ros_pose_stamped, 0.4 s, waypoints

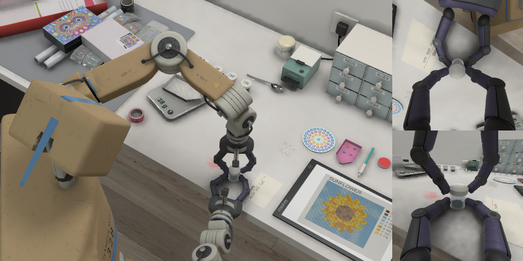R 469 214 12, 41 90 -12, 91 -42 0, 25, tips 0 -21 146, 0 20 146. L 471 219 46, 0 0 -100, -97 23 0, 30, tips 0 23 145, 0 -24 146. Camera 151 -802 1501, 13 62 -77, 98 -19 1
right_pose: {position: {x: 0.4686, y: 0.2140, z: 0.0122}, orientation: {x: -0.629, y: -0.404, z: -0.559, w: 0.358}}
right_gripper: {position: 0.0246}
right_thumb: {thumb_x: 0.0000, thumb_y: -0.0208, thumb_z: 0.1455}
right_index: {index_x: 0.0000, index_y: 0.0205, index_z: 0.1462}
left_pose: {position: {x: 0.4713, y: 0.2193, z: 0.0455}, orientation: {x: 0.621, y: -0.784, z: 0.003, w: 0.000}}
left_gripper: {position: 0.0302}
left_thumb: {thumb_x: 0.0000, thumb_y: 0.0228, thumb_z: 0.1453}
left_index: {index_x: 0.0000, index_y: -0.0240, index_z: 0.1457}

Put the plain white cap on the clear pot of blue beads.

right_pose: {position: {x: 0.4688, y: 0.2142, z: 0.0122}, orientation: {x: -0.629, y: -0.405, z: -0.559, w: 0.358}}
right_gripper: {position: 0.0097}
right_thumb: {thumb_x: 0.0000, thumb_y: -0.0107, thumb_z: 0.1418}
right_index: {index_x: 0.0000, index_y: 0.0051, index_z: 0.1403}
left_pose: {position: {x: 0.4713, y: 0.2201, z: 0.0403}, orientation: {x: 0.621, y: -0.784, z: 0.001, w: 0.001}}
left_gripper: {position: 0.0149}
left_thumb: {thumb_x: 0.0000, thumb_y: 0.0090, thumb_z: 0.1413}
left_index: {index_x: 0.0000, index_y: -0.0028, index_z: 0.1387}
